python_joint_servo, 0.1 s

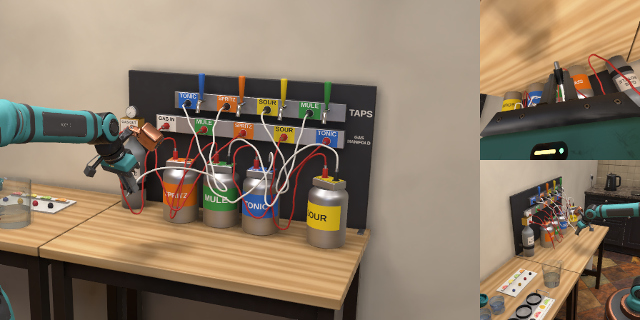R joints 20 -17 119 -9 48 20, 545 -207 962, 44 -29 -85, 58 81 3, 14. Camera -1216 -551 1493, 97 2 -24, 2 -100 3
arm.servo_j([0.354, -0.303, 2.079, -0.158, 0.834, 0.350])
arm.gripper.move(0.014)

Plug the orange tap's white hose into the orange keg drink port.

arm.servo_j([0.343, -0.326, 2.092, -0.215, 0.669, 0.361])
arm.gripper.move(0.000)
